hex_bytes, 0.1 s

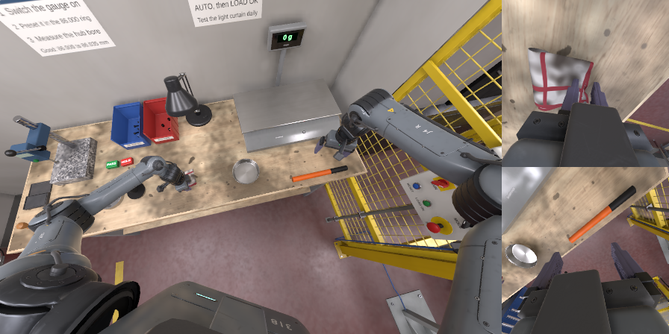R 329 635 311, 0 100 0, 96 0 -28, 94. L -345 886 232, 0 100 -1, 39 -1 -92, 26. Base. Camera 903, 0 93 36, 100 0 0

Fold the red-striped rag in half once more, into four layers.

80080080080080080000080080180080B8057FAC9F800800800
